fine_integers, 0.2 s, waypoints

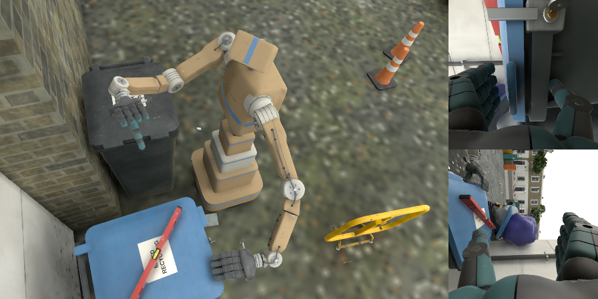R 609 219 1377, -13 99 5, 1 -5 100, 156, tips 0 -96 181, 43 93 184, 14 93 184, -14 93 184, -43 93 184. L 422 788 1014, 99 -11 -3, -3 1 -100, 113, tips 0 70 182, 43 -70 184, 14 -70 184, -14 -70 184, -43 -70 184. Camera 607 943 2499, -24 -43 -87, -94 32 11
60935,21917,137744,1319,-20923,-22098,15640,0,-9648,18056,4273,9296,18363,1424,9296,18363,-1424,9296,18363,-4273,9296,18363,42231,78789,101442,-11758,13151,-12715,11334,0,6953,18213,4273,-6961,18375,1424,-6961,18375,-1424,-6961,18375,-4273,-6961,18375

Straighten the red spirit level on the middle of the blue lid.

60949,21906,137846,1321,-20920,-22117,15640,0,-9752,18009,4273,9284,18368,1424,9284,18368,-1424,9284,18368,-4273,9284,18368,41848,78956,100982,-11799,13088,-12679,11558,0,7253,18113,4273,-6964,18358,1424,-6964,18358,-1424,-6964,18358,-4273,-6964,18358
